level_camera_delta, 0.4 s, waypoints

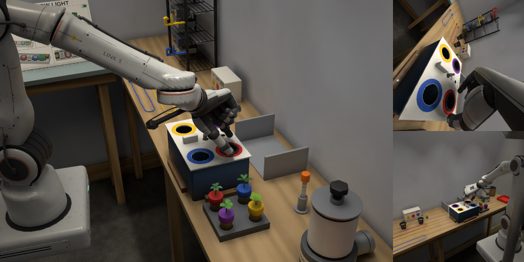R 65 655 1010, 54 84 -2, 4 0 100, 43, tips 21 22 177, 21 111 178, 9 61 105, -14 57 93, -31 56 84. Base. Camera 800, -2 52 85, 100 3 0

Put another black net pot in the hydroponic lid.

R476474634500477500501t500499500i500501500m500500499r500500500l501499501
